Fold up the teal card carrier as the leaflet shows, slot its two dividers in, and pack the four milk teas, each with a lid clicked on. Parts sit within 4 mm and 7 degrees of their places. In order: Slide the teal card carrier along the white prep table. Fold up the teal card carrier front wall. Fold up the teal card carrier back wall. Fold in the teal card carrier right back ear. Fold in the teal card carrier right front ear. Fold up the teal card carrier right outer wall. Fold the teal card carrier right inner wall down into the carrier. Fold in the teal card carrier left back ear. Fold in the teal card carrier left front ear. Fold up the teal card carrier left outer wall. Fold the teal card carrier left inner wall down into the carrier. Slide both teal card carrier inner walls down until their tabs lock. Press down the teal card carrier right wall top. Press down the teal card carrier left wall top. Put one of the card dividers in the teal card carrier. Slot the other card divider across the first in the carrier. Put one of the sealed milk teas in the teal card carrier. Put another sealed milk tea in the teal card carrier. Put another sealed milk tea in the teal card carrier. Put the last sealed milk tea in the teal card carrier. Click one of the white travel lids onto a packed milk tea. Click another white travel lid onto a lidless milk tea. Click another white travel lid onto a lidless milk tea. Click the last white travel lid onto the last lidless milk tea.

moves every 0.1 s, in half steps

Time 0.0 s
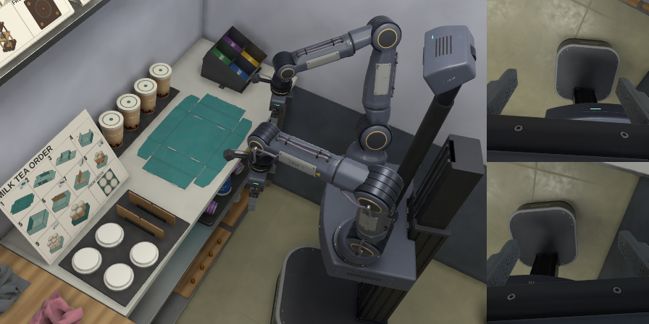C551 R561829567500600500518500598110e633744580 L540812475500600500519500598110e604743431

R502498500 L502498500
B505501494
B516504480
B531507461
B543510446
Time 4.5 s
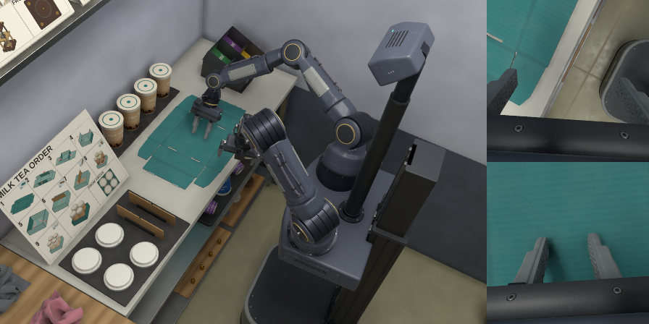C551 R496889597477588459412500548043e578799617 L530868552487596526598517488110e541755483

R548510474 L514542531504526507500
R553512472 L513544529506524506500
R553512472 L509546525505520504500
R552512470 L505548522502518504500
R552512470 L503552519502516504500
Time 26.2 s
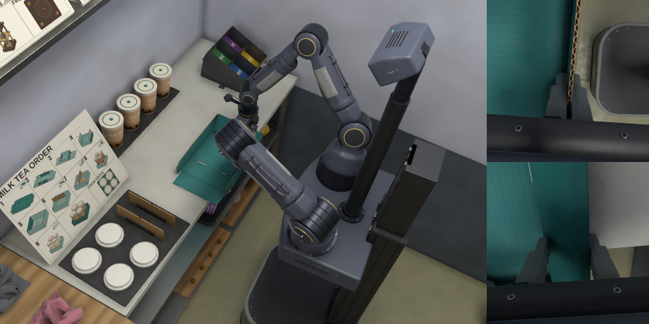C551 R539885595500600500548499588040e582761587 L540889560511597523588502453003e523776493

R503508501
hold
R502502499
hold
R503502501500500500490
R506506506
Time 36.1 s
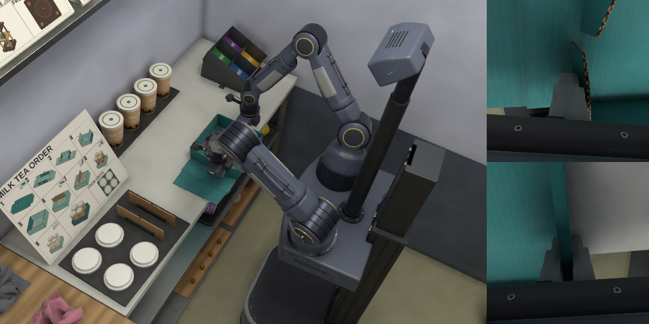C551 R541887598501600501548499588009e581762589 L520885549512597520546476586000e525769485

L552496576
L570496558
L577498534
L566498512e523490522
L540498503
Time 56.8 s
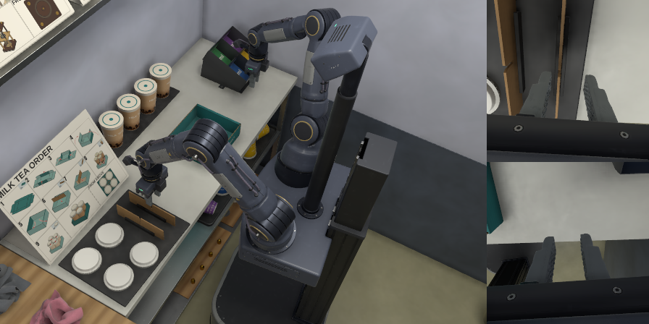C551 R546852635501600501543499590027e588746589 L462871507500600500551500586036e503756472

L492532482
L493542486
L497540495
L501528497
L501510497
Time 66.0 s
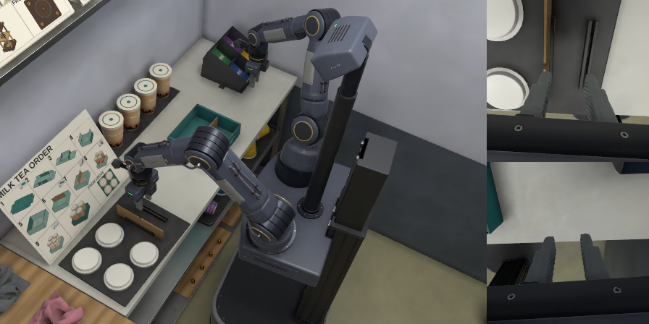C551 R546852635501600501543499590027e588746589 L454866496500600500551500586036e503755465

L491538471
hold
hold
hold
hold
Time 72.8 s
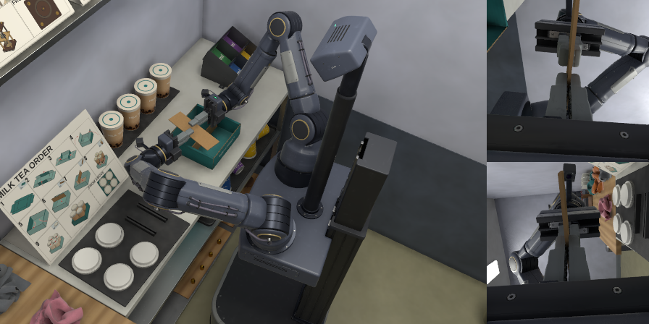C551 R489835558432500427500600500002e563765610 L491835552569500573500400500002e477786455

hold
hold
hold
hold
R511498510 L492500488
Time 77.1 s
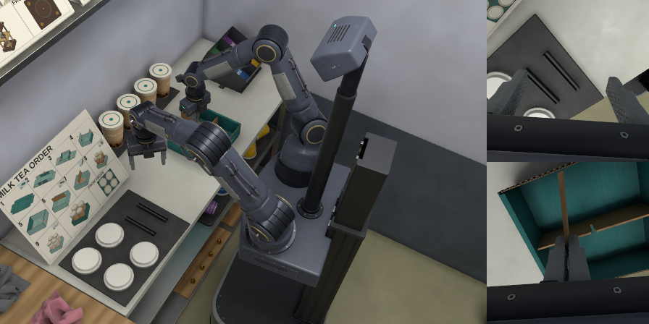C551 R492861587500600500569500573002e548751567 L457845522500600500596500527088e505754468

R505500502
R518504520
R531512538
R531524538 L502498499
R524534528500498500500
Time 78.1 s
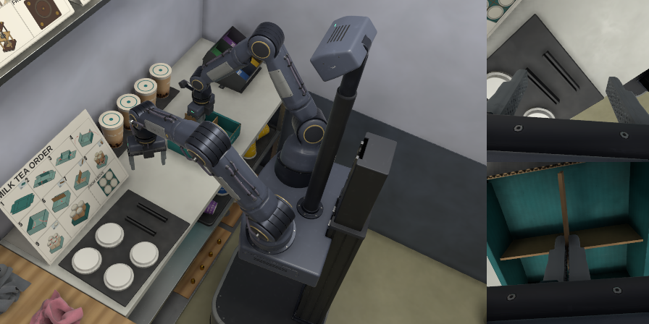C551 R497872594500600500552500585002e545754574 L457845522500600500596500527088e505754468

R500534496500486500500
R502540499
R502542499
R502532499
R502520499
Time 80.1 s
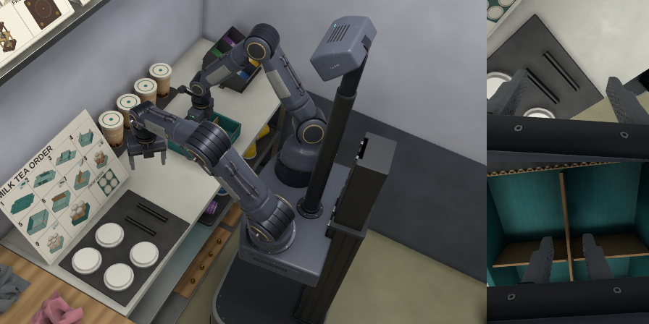C551 R497877594500600500549500587032e542756575 L457845522500600500596500527088e505754468

R485416511500496504540
R466432522502488510540
R450452535503478516540
R438468542505470520531
R435474546504470522500
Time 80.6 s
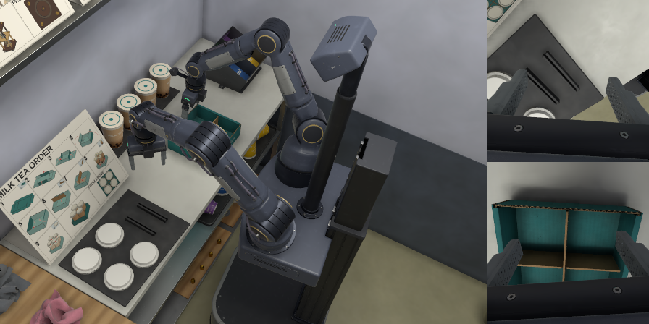C551 R485861602488599502533503594106e550752578 L457845522500600500596500527088e505754469

R433476547505470524500
R432474547505470524500
R431476546507472523500
R429474546507472523500
R433478545504472522500
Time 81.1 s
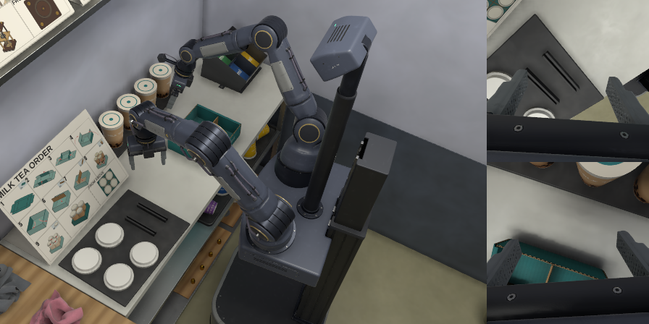C551 R467855614468595500507502600106e549757588 L457845522500600500596500527088e505754468

R431480546504472522500
R429488551504478518500
R427494552503486512500
R431500550
R442502541
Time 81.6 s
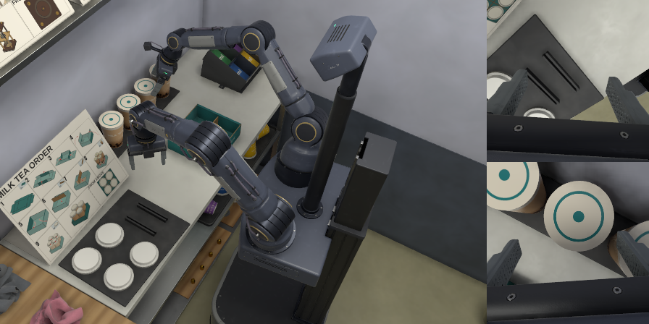C551 R449853627458591497493500600106e541769598 L457845522500600500596500527088e505754468

R466502522
R490500507
hold
R502496499
hold
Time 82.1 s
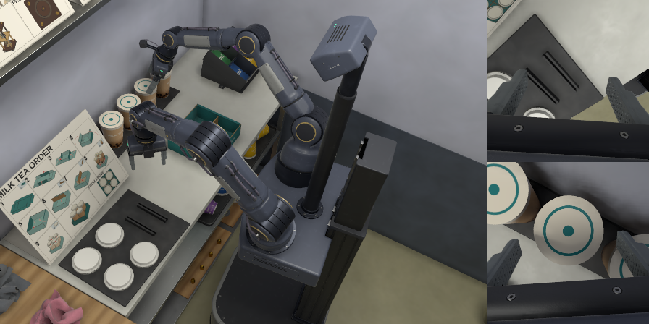C551 R446853629458591497493500600106e538773599 L457845522500600500596500527088e505754468

R499502498
R490520498
R479538499
R475550498
R477548498
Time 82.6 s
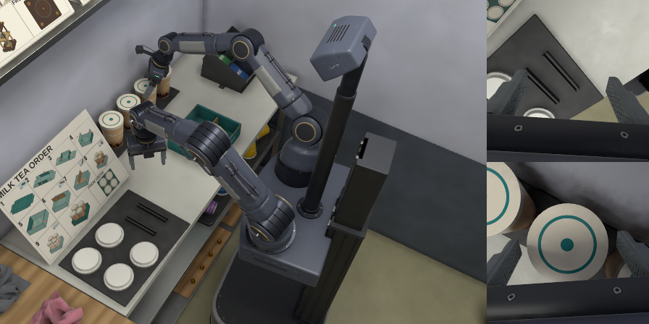C551 R442860629458591497493500600106e534778599 L457845522500600500596500527088e505754468

R488532497
R495514498
hold
hold
R502498499501500502474
hold
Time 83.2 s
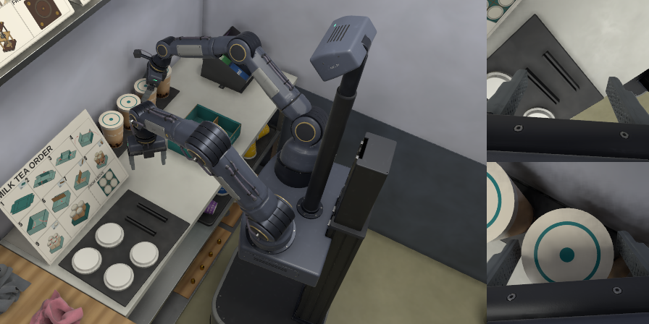C551 R440865629458591497493500600106e531782600 L457845522500600500596500527088e505754468

hold
hold
hold
hold
R502492499
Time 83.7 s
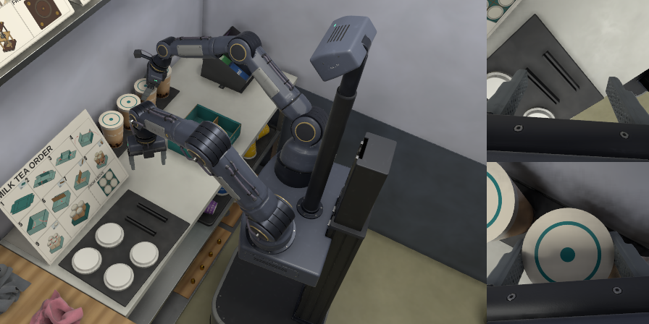C551 R440865629457590497493500600086e532782600 L457845522500600500596500527088e505754468

R505470497500500500492
R511440495
R528414485
R549406477500498500500e545430479
R572428466500496500500
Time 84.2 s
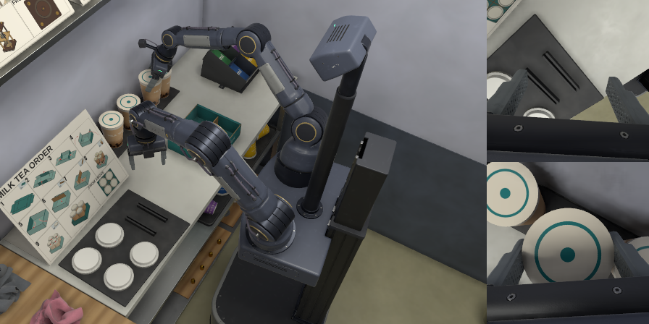C551 R447849626458591497493500600086e538771597 L457845522500600500596500527088e505754468

R590458460500492500500
R600484455500490500500
R602492454500490500500
R603498452499492498500
R602498454499492498500
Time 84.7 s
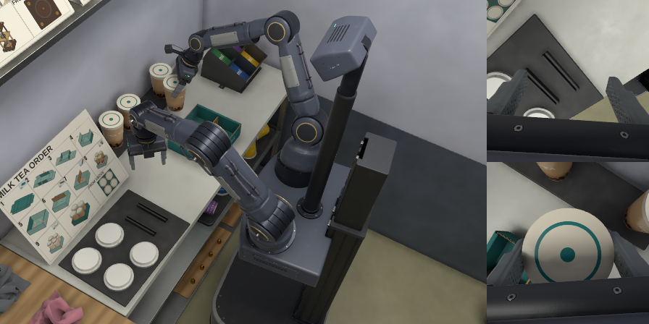C551 R472846615458591494485500599086e559755594 L457845522500600500596500527088e505754468

R604498453500492500500
R602498454500492500500
R600498455499492498500
R600498455499490498500
R602498454500490500500
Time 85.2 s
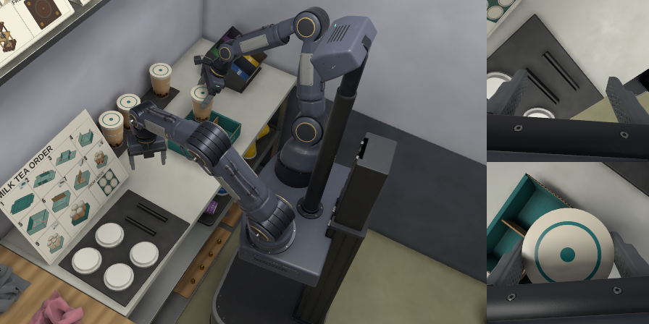C551 R498847603459591491478500597086e580747589 L457845522500600500596500527088e505754468

R601498452500492500500
R593498459500494500500
R579498465499494498500
R545498479
R518498492
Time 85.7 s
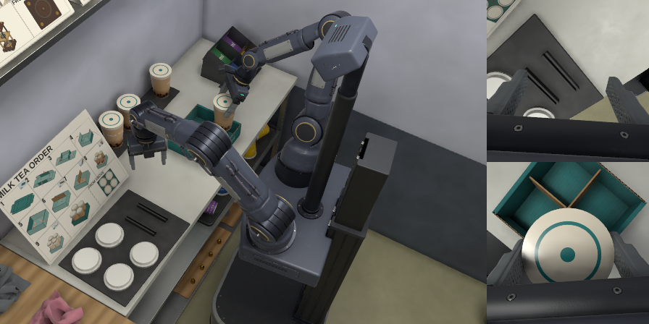C551 R516847595459591489473500596086e598744583 L457845522500600500596500527088e505754469

hold
hold
R502514499
R503536501
R502554499500498500500
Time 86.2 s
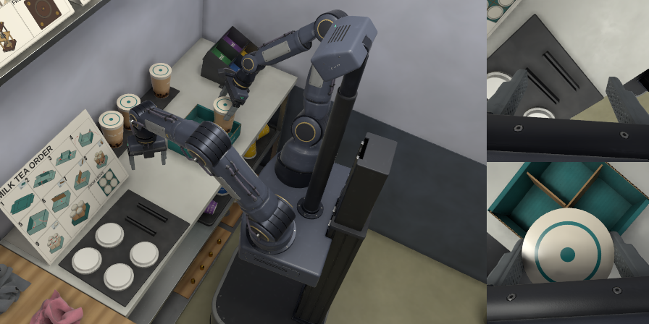C551 R516852595459591489473500596086e595744584 L457845522500600500596500527088e505754469

R500556500
R502554499
R504548498
R504532498
R504516498
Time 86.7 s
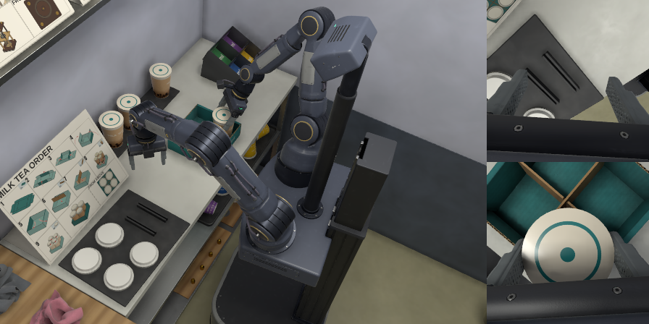C551 R516865595459591488472500596086e584747591 L457845522500600500596500527088e505754469

R502506499
R502502499
hold
R501500497501500502515
hold
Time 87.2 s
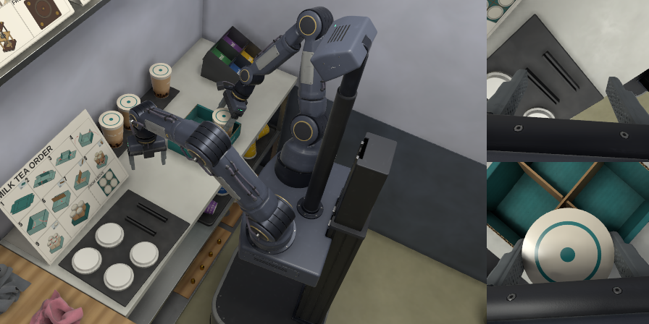C551 R516866595459591489472500596086e583748592 L457845522500600500596500527088e505754469

hold
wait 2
R502498499
hold
hold
R512474501
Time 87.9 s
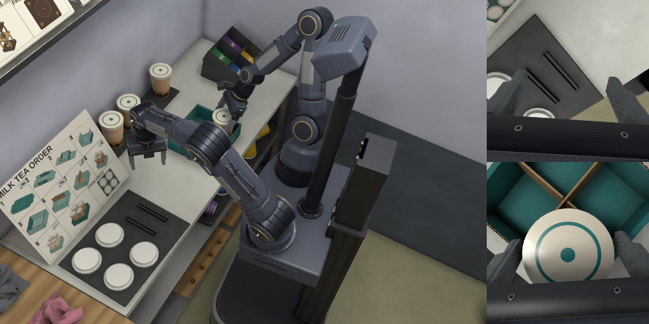C551 R516866595459590489472500596101e583748592 L457845522500600500596500527088e505754469

R520448504500500500505
R515430508500502500500
R496432511499504498500
R454454510499506498500
R417482510500508500500
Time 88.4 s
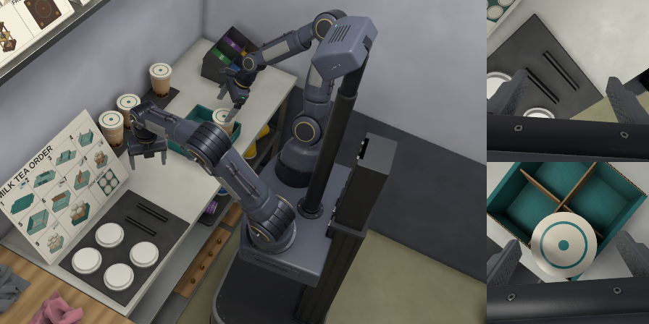C551 R515852597459591489475500597106e593744585 L457845522500600500596500527088e504754469

R394498510500510500500
R392498511500510500500
R392496509501510502500
R394496510499510503500e410520502
R394498510500510500500
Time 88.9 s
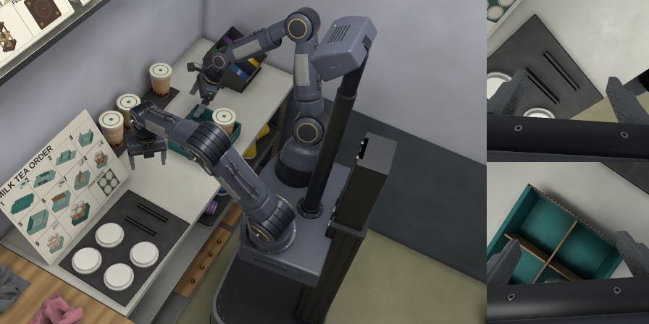C551 R490851600459591492482500598106e571748590 L457845522500600500596500527088e505754469

R394498510500510500500
R392498511501510502500
R393498512501510502500
R392500511501510502500
R394502510500508500500
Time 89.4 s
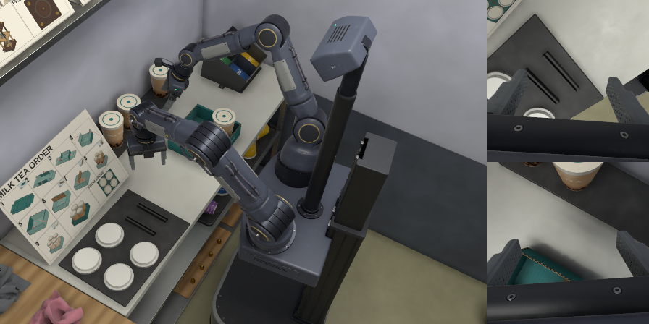C551 R462851603459591496491501600106e549757588 L457845522500600500596500527088e505754468

R396504509
R399506510
R411506508
R428504507
R460500503
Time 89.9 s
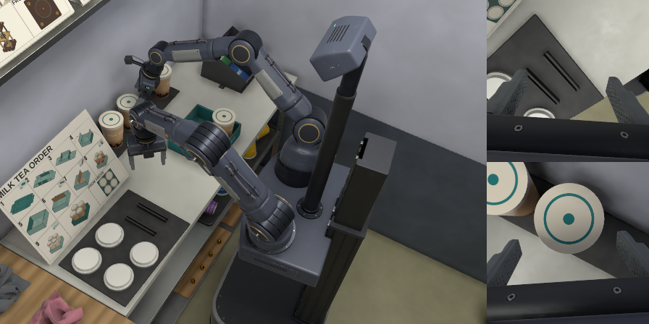C551 R437853606459591497494501600106e530772587 L457845522500600500596500527088e505754468

R485500501
hold
hold
R491518500501500502500
R481538498502500504500
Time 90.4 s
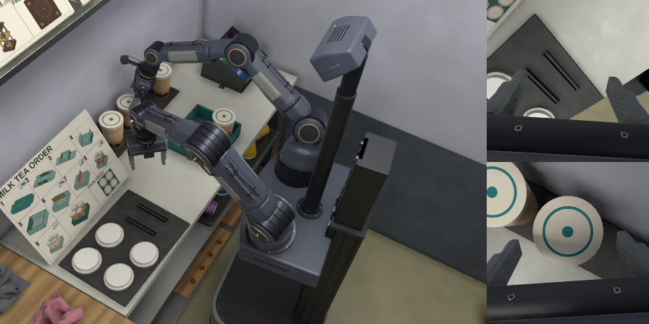C551 R432854606458591497494500600106e528775587 L457845522500600500596500527088e505754468

R477552498
R477548498
R486532498
R495514498
hold
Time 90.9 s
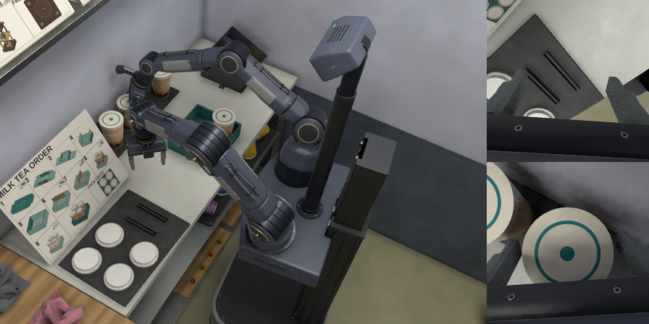C551 R427864606457590497494500600106e523782587 L457845522500600500596500527088e505754468

hold
R502498499500500500475
hold
hold
hold
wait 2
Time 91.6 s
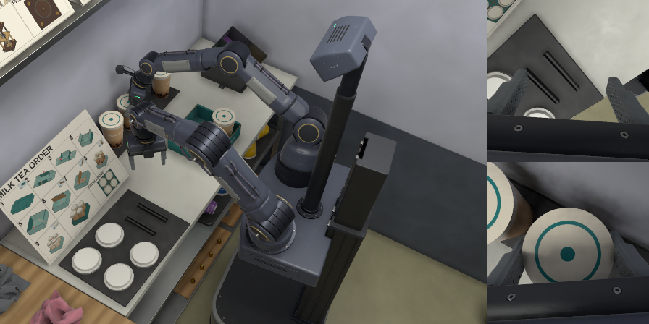C551 R427865606457590497494500600086e523783587 L457845522500600500596500527088e505754468

R504494498500500500492
R505470497
R513440494
R530412488
R552408480500498500500
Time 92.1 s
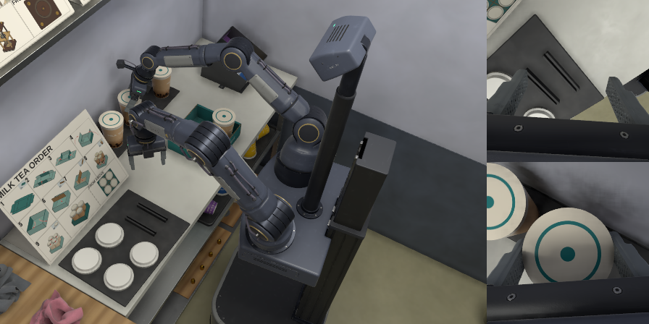C551 R430855605457590497494500600086e527776586 L457845522500600500596500527088e505754468

R572430471500494500500
R590458462500492500500
R601486457500492500500
R605492455500492500500
R605498455500490500500
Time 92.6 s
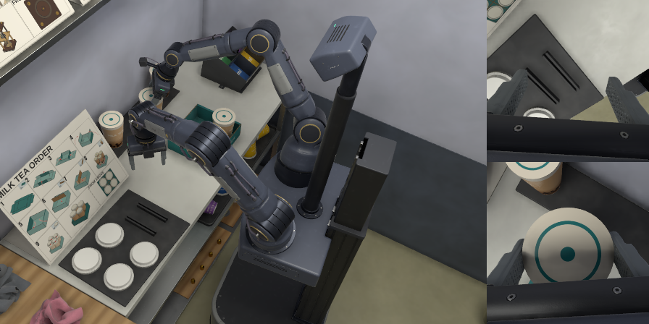C551 R452846596457590495488499599086e546757584 L457845522500600500596500527088e505754468

R603498456500490500500
R603500456499492498500
R603498456499492498500
R603498456499492498500
R603498456500492500500
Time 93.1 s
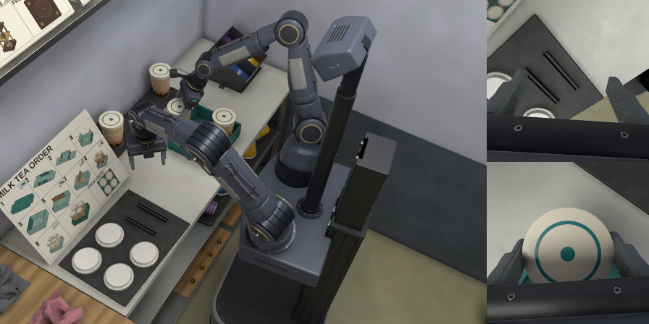C551 R476847586458590492481500598086e566747583 L457845522500600500596500527088e505754468

R603498456500492500500
R601500457500492500500
R593500463499492498500
R578498468499494498500
R546498481500496500500
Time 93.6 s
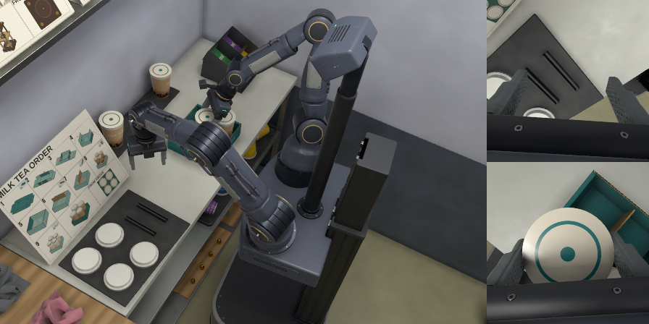C551 R503847574459590489474500596086e586743582 L457845522500600500596500527088e505754469

R518498492
hold
hold
hold
hold
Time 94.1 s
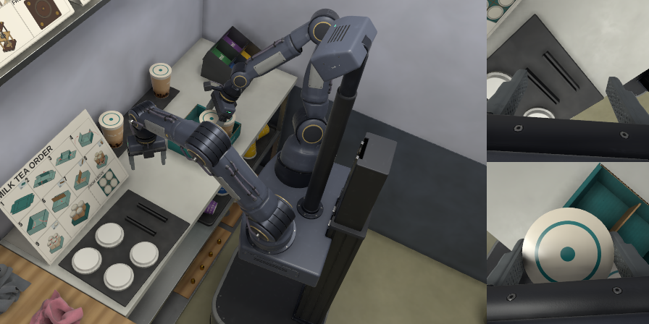C551 R505847573458590489473500596086e588743582 L457845522500600500596500527088e505754469

R502514499499500498500
R502534499
R501552497
R502556499
R504554498
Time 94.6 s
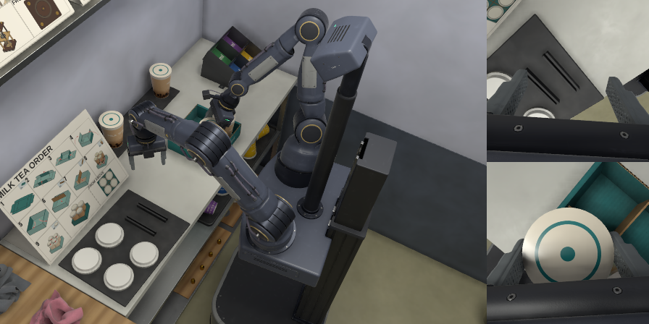C551 R504859573459591488473500596086e579744583 L457845522500600500596500527088e505754469

R504546498
R502530499
R502516499
R504506498
R504502498
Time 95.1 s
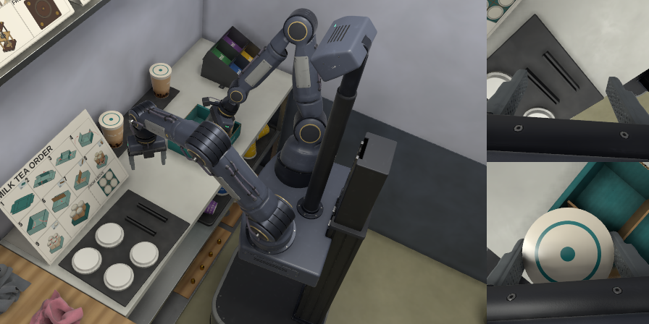C551 R504865573459591488473500596086e571746585 L457845522500600500596500527088e505754468

hold
R502500499500500500515
hold
R502498499
hold
hold
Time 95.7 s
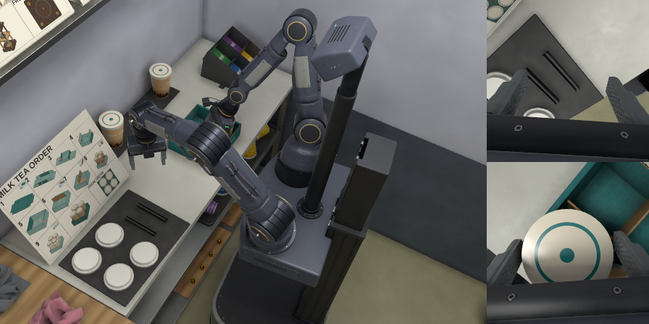C551 R504866573459591488473500596101e571747586 L457845522500600500596500527088e505754469

hold
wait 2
R512472501
R520446506500500500505
R520430519500502500500
R508434536
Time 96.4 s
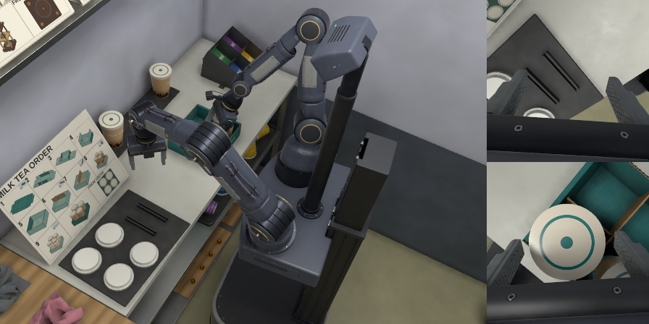C551 R507857575459591488473500596101e582744584 L457845522500600500596500527088e505754469

R480456560502506499500
R453482579502508499500e468506508
R439498592500510500500e441512515
R436498594500510500500e439516522
R439498592500510500500
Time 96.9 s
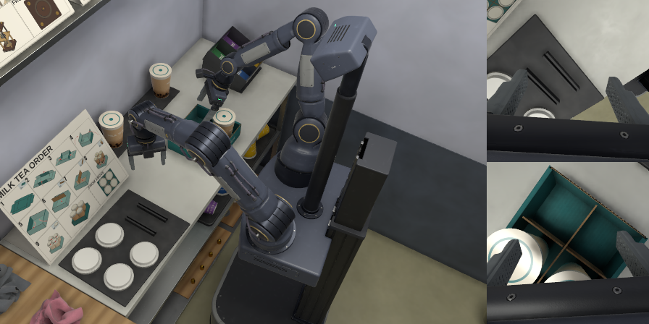C551 R496851595459591491480500598106e577746587 L457845522500600500596500527088e504754469

R439498595500510500500
R439498592501510502500
R439498592503510501500
R439498592503510501500
R439498592501510502500
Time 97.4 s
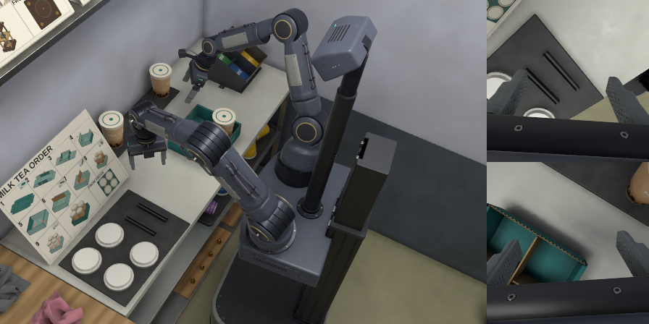C551 R480851620459591495488500599106e563753594 L457845522500600500596500527088e505754469

R439500591501510502500
R439502591
R437504591500504500500
R440504590
R448504577
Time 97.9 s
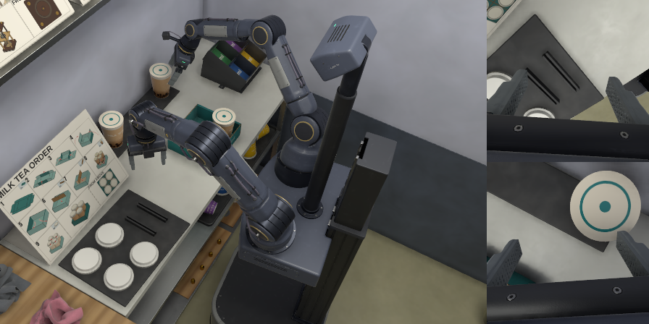C551 R464852644459591496493501600106e548768604 L457845522500600500596500527088e505754468

R457504564
R475502536
hold
hold
hold
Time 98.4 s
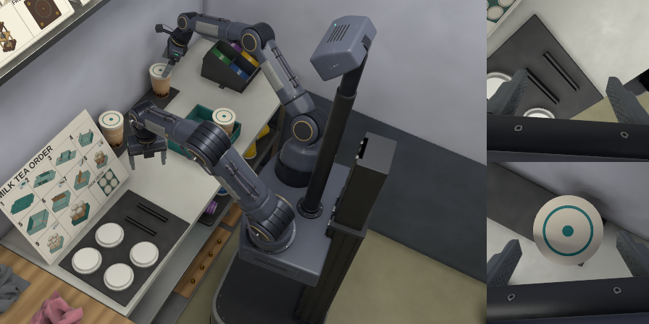C551 R458853653459591497493501600106e542778608 L457845522500600500596500527088e505754468

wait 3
R499496498
hold
R501498497
hold
hold
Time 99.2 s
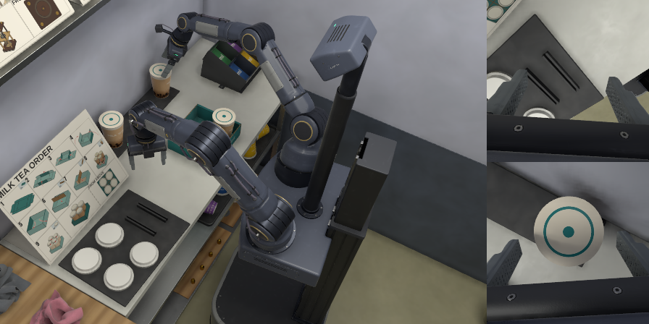C551 R458853653458591497493500600106e542778608 L457845522500600500596500527088e505754468

R493518499503500501500
R482540500
R476556496
R477550498
R486530498
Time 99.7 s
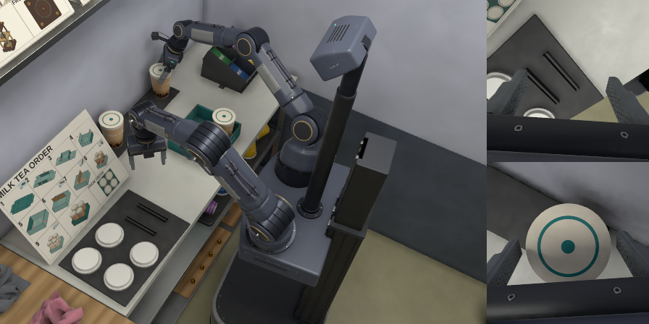C551 R454862653458591498493499600106e538784609 L457845522500600500596500527088e505754468

R495512498
hold
hold
R502498499500500500475
hold
hold
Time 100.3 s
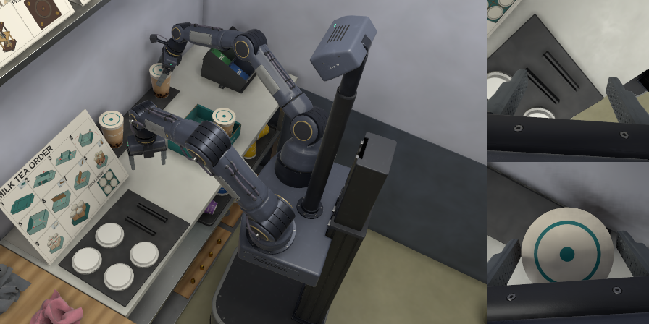C551 R453865653458591498493499600106e537786609 L457845522500600500596500527088e505754468

R503498496
hold
hold
hold
hold
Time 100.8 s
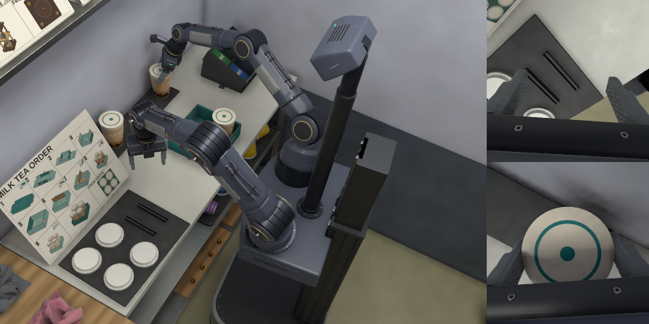C551 R453865653458591498493499600087e537786609 L457845522500600500596500527088e505754468

hold
hold
R501492497
R505468496501500502490
R509436491
R522410476
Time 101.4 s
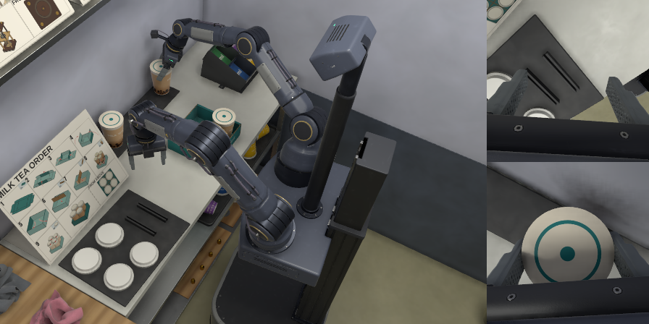C551 R454857652458591498493499600086e539782608 L457845522500600500596500527088e505754468

R538408458500496500500
R555430439500492500500
R569462426500490500500e559422466
R577486415500488500500
R577494415500488500500
